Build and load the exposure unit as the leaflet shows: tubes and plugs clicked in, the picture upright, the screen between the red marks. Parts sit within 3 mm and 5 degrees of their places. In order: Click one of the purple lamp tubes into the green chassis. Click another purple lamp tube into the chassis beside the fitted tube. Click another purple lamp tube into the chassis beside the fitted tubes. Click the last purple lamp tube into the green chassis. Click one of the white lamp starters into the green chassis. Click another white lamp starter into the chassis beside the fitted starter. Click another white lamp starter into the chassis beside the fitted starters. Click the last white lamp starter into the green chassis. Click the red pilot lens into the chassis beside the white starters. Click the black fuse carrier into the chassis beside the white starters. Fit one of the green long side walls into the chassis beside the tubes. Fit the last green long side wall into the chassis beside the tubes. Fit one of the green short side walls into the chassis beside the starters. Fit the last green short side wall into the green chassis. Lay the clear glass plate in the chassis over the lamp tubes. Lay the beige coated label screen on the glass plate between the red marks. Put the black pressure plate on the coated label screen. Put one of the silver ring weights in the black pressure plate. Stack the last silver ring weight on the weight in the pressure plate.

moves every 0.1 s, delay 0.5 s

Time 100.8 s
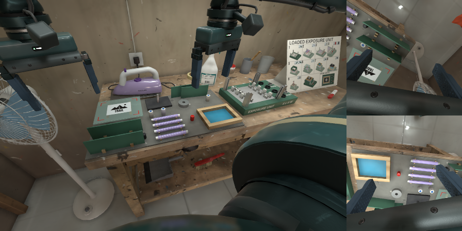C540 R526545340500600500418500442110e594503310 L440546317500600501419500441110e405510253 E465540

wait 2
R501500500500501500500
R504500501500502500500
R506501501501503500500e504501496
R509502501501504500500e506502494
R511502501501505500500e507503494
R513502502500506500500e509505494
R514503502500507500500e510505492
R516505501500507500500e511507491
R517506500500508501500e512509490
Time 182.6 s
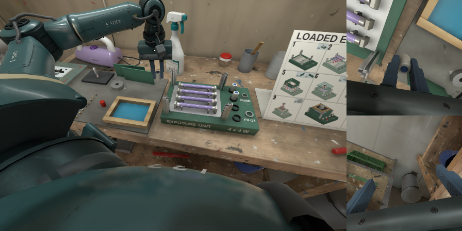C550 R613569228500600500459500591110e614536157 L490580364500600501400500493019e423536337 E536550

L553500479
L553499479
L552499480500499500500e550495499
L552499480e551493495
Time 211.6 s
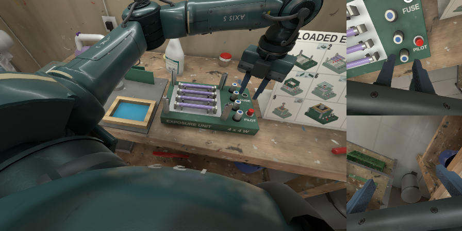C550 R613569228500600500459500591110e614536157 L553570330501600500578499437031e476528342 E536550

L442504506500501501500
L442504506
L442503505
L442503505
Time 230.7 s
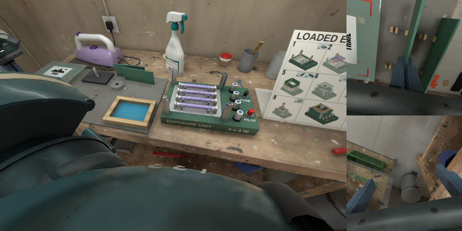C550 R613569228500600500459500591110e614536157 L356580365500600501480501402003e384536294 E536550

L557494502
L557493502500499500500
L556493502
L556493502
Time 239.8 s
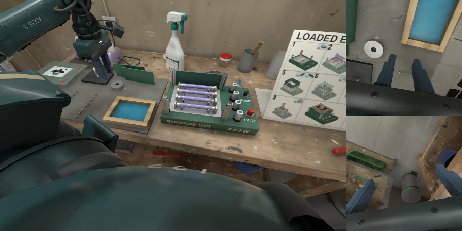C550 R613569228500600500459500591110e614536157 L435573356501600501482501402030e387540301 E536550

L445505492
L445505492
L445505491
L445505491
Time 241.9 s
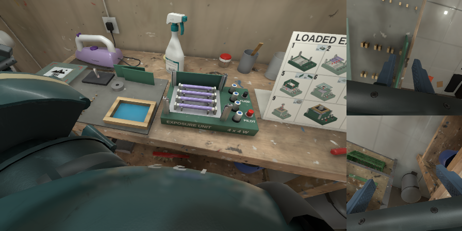C550 R613570228500600500459500591110e614536156 L362581344500600500480500402030e379536271 E536550

L492524501e500509504
L498522500e499509501
L500518500e499507500
L500514500e501506500
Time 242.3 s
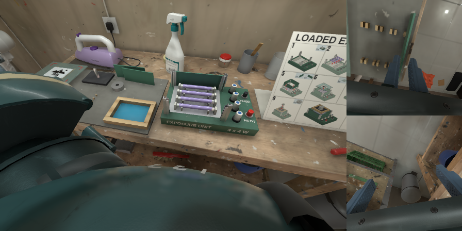C550 R613570228500600500459500591110e614536156 L348582347501600501480501402016e380535278 E536550

L500508500e500503499
hold
hold
L500500500500500500484
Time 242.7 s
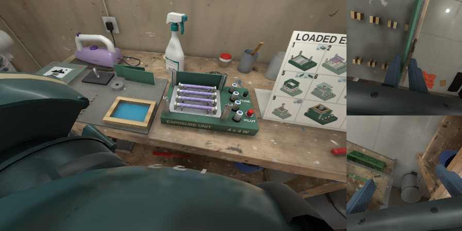C550 R613570228500600500459500591110e614536157 L345592347500600501480501402016e380537281 E536550

L500500500
hold
hold
hold
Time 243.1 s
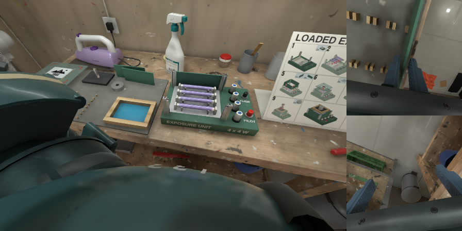C550 R613570228500600500459500591110e614536156 L345594347500600501480501402016e380539280 E536550

hold
L500487499
L501473499
L508461499
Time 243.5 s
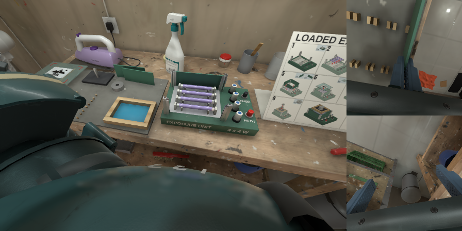C550 R613570228500600500459500591110e614536156 L345594347500600501480501402003e380539280 E536550

L519458498e499491492
L536468497
L549482495
L555490494500499500500
L557493493e499491483
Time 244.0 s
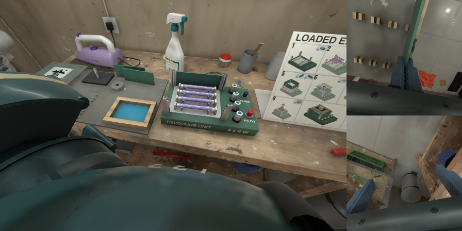C550 R613570228500600500459500591110e614536156 L346585347500600501480501402003e380536280 E536550

L557493494
L558493494500500500500
L558493494e501491498
L558494494e502486501
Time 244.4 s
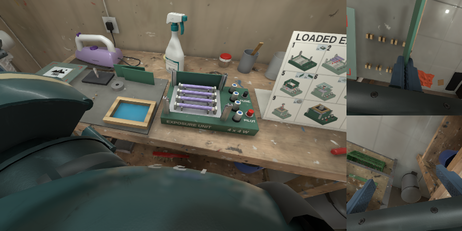C550 R613570228500600500459500591110e614536157 L361575346499600501480501402003e379534274 E536550

L557494494500499499500e501491504
L558493494
L558493494500500500500
L558493494
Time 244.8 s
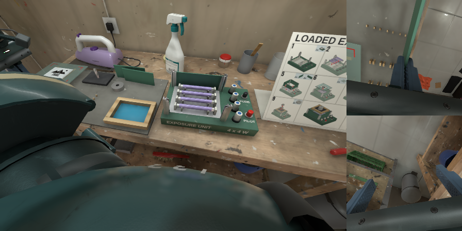C550 R613571228500600500459500591110e614536156 L384573343498600501481501402003e379531268 E536550

L558493494500499500500
L557493495
L557493494e509498539
L556493494500500500500
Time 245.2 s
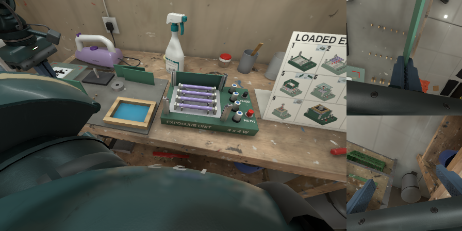C550 R613570228500600500459500591110e614536156 L410569340497600501482501402003e380527272 E536550

L557493494
L557493494
L557493494
L556493494500499500500
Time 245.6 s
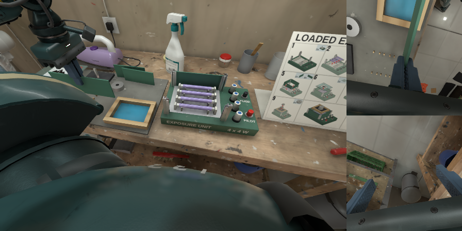C550 R613570228500600500459500591110e614536156 L434566337497600501483501401003e382526286 E536550

Re500501500 L553493494e549519558
Re501501500 L551493495500499501500e549504547
L552493495e550492538
L554494494e551486533
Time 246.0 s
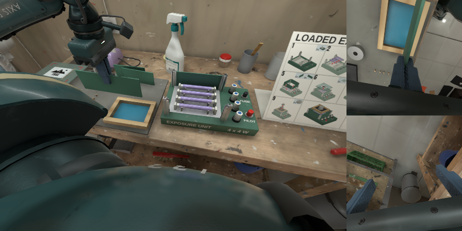C550 R613570228500600500459500591110e614536156 L457563335497600501483501402003e392532310 E536550

L556493493e552479527
L557492493500500500500e551472521
L556493494e550468514
L556493494e549466508
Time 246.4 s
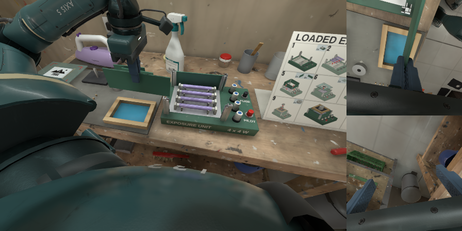C550 R613570228500600500459500591110e614537157 L479560332495600501484501401003e413536331 E536550

L550499495500499500500e543472504
L541508496e536483502
L525516497
L510517499
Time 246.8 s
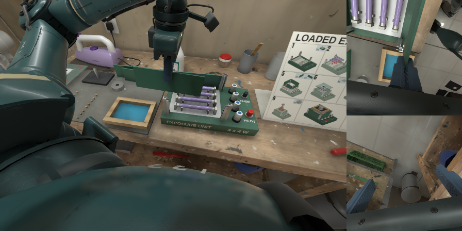C550 R613570228500600500459500591110e614537157 L502558330494600501484500401003e434525340 E536550

L502514500
L500509500
hold
hold
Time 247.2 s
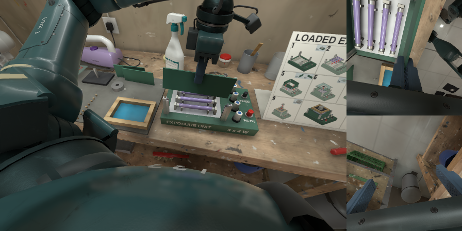C550 R613570228500600500459500591110e614537157 L519560328493600501485500401003e450517342 E536550

hold
L499503500
L498506500
L498508500
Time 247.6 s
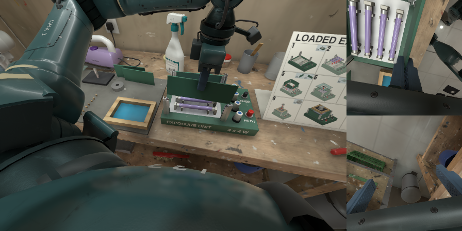C550 R613570228500600500459500591110e614537156 L520564328494600501485500401003e450519342 E536550

L499508500
L501505500
L502502500
L502501500500501500500
L501501500500501499500
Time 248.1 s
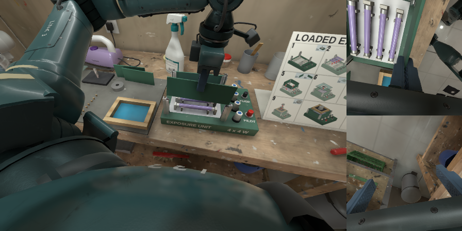C550 R613570228500600500459500591110e614537156 L519566328494600501485500401003e449521342 E536550

L501503500500500498500
L500504500500500497500
L500505500499500496500
L499506500499500496500
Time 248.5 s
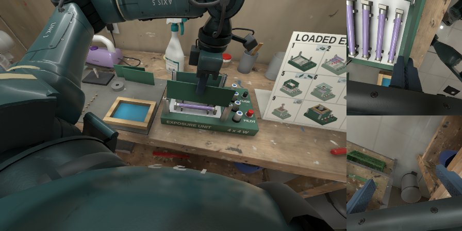C550 R613570228500600500459500591110e614537156 L520568328494600501485500401003e450521343 E536550

L499508500499500497500
L499508500
L499505500
hold
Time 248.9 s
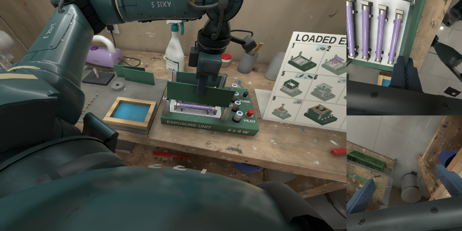C550 R613570228500600500459500591110e614537156 L519569328497600501484501401003e447523343 E536550

L500500499
hold
L500501500
L500509500
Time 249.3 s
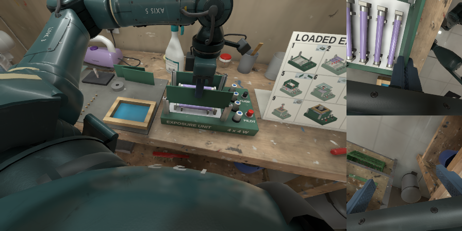C550 R613570228500600500459500591110e614537156 L519572328500600500484500401003e445524343 E536550

L500517500
L500522500
L500522500
L500520500
L499516500
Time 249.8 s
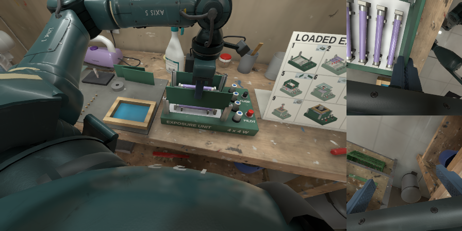C550 R613570228500600500459500591110e614537156 L519573328500600500485500401003e445525343 E536550

L500511500
L500507500
L500504500
hold
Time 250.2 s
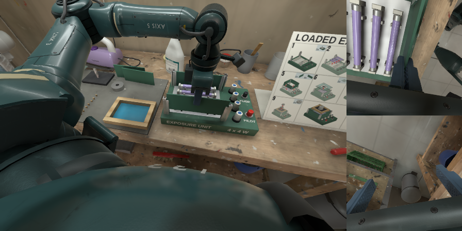C550 R613570228500600500459500591110e614537156 L519581328500600500485500401003e445529343 E536550

hold
L500500500500500500513
hold
hold
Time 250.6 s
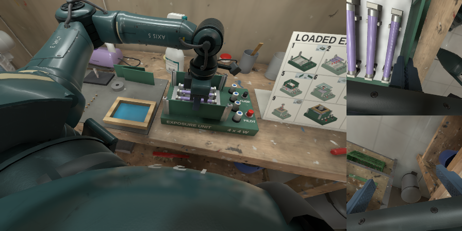C550 R613570228500600500459500591110e614537156 L519586328500600500484500401003e445531343 E536550

L500498500
L500489500e499491499
L500477500
L498464502
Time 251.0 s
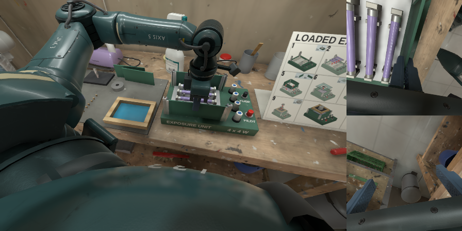C550 R613570228500600500459500591110e614537156 L519586328500600500484500401012e445531343 E536550

L495458506500500500514
L485467518500501500500
L475484531500502500500
L469499538500502500500
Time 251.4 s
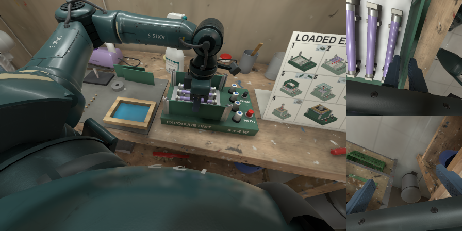C550 R613570228500600500459500591110e614537156 L519583328500600500485500401016e445528343 E536550

L467507540500502500500
L467510540500502501500
L467510540500502501500e474506491
L468511540500502500500
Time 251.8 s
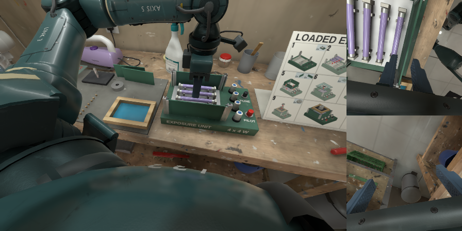C550 R613570228500600500459500591110e614537157 L515568333501600500483500401030e438524341 E536550

L468511540500502500500
L467511539500503500500
L467510539
L468510540501502500500
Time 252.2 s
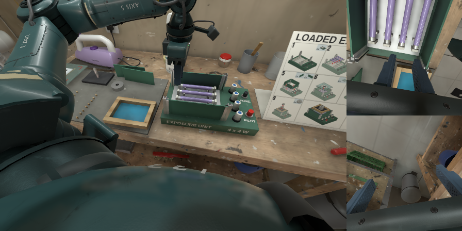C550 R613570228500600500459500591110e614537157 L503570347501600500481500402030e429528339 E536550

L468510539501502501500
L471509535500502501500
L476508530500502500500
L483505521
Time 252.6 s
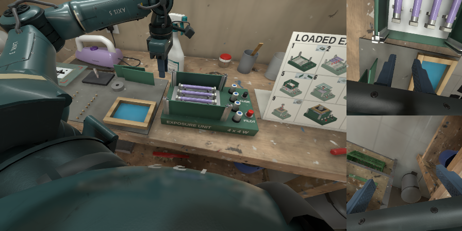C550 R613570228500600500459500591110e614537156 L488576366501600499477500403030e419532335 E536550

L489503513
L494502507
L497501504
L499500502
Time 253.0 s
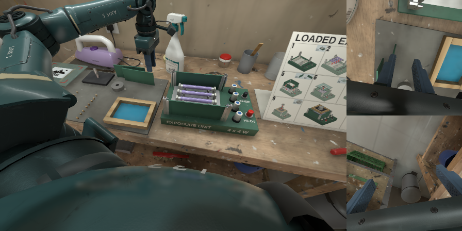C550 R613570228500600500459500591110e614537156 L476579380500600499475499403030e417533334 E536550

hold
hold
L491505501500501500480
L482511503
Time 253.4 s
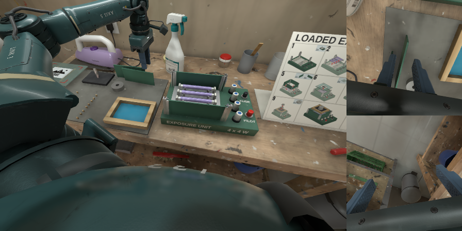C550 R613570228500600500459500591110e614537156 L471581386501600500474500403030e417534334 E536550

L476515504
L477516504501500500500
L485518502
L494520501
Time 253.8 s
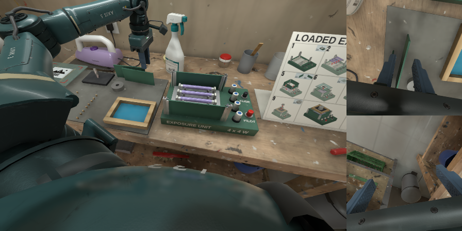C550 R613570228500600500459500591110e614537156 L470581387500600500474500404030e417534334 E536550

L499518500
L500514500
L500508500
hold
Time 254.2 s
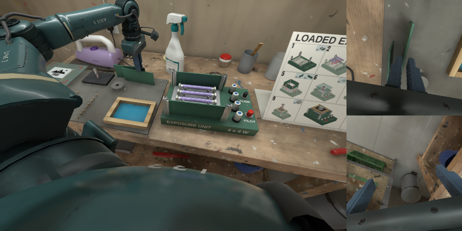C550 R613570228500600500459500591110e614537156 L461588389500600501473501404010e412536331 E536550

hold
L501500500500500500490
hold
hold
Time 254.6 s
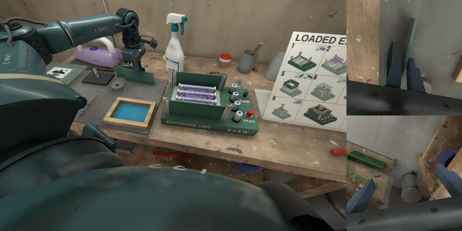C550 R613570228500600500459500591110e614537156 L461594389500600501473501404010e412537330 E536550

hold
hold
hold
L500488499
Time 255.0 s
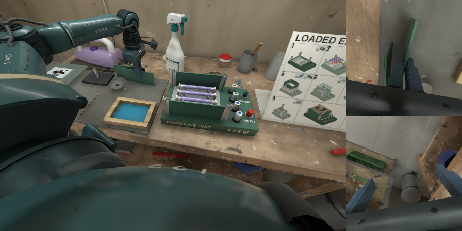C550 R613570228500600500459500591110e614537156 L461594389500600501473501404004e412537331 E536550

L501475499e501491499
L506461497500502500500
L511454494500505500500
L520455489500510501500
L528460485500514501500
L535471482500517501500
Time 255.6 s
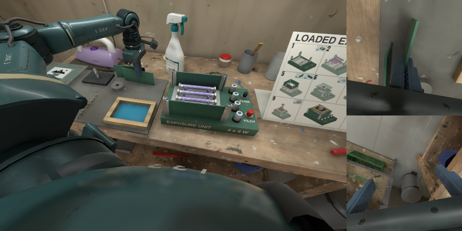C550 R613570228500600500459500591110e614537156 L461593388500600501473501404003e412537330 E536550

L538480480500518501500
L539488479500519501500
L539490479500519501500
L539492479500519500500e519492508
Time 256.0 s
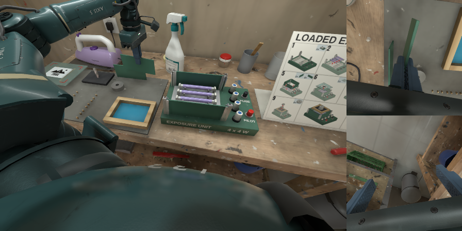C550 R613570228500600500459500591110e614537157 L467574385500600501463501407003e415531332 E536550

L539492479501518500500e522489508
L539491479501518500500
L539491479501519501500
L540491479500519501500
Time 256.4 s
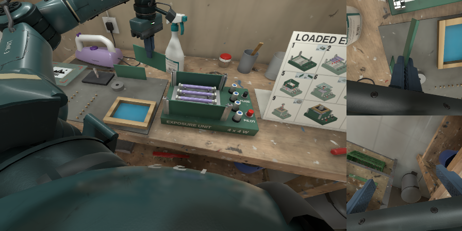C550 R613570228500600500459500591110e614537157 L482566377498600502440500420003e423528336 E536550

L540492479500519500500
L539492480501518500500
L538492480501519500500
L539491479501519500500
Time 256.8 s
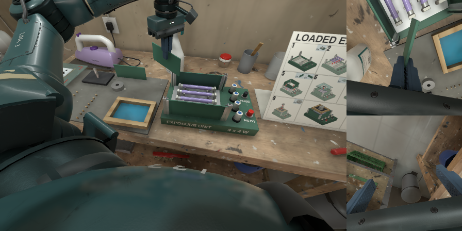C550 R613570228500600500459500591110e614537157 L496563369498600503424501435003e430525339 E536550

L539491479501519500500
L539491479501518500500
L539492479501518500500
L540494479501519500500e535492496
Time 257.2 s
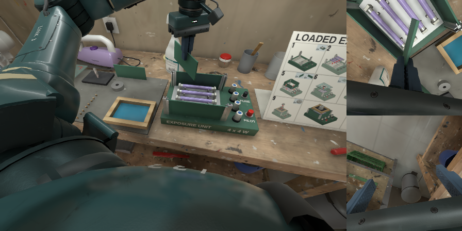C550 R613570228500600500459500591110e614537157 L515559359498600505408500462003e446522342 E536550

L538498480501519500500e533494495
L531511484501515500500e526501496
L523523488501510499500e517509499
L512524494500506499500e508510501
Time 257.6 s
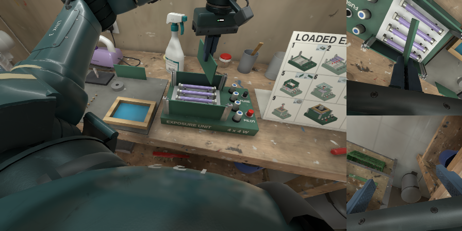C550 R613570228500600500459500591110e614537157 L531555351499600506401500488003e460519342 E536550

L504518497
L500511499
L500506500
hold
